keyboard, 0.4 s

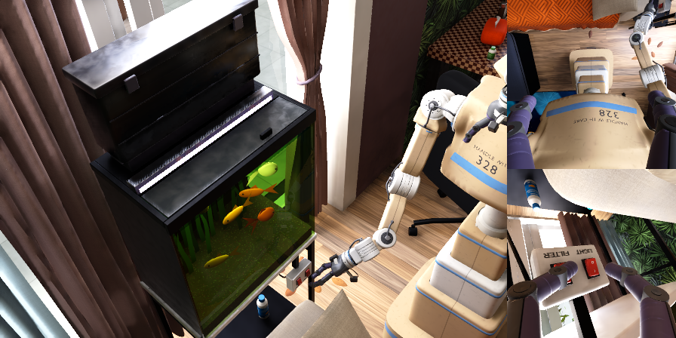R 85 1558 999, -78 62 -7, -22 -38 -90, 31, tips 0 -24 146, 0 24 147. L 534 885 919, 0 100 0, -72 0 69, 126, tips 0 75 146, 0 -74 147. Camera 2279, -6 70 71, 100 9 0

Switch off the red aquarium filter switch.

R> a15 f11 w13 i1 x1
